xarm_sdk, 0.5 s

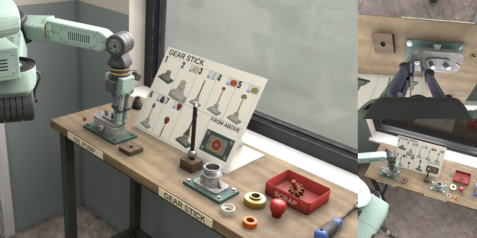R 574 51 73, -1 1 -100, -23 97 1, 14. Base. Camera -100 -1219 700, 53 75 -40, 82 -56 5
arm.set_servo_cartesian([573.8, 51.4, 73.2, 179.6, -0.2, -166.4])
arm.set_gripper_position(102)
base.move(0.0, 0.0, 0.0)

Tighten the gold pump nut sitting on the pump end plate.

arm.set_servo_cartesian([573.6, 51.0, 73.0, 179.7, 0.3, -141.4])
arm.set_gripper_position(3)
base.move(0.0, 0.1, 0.0)
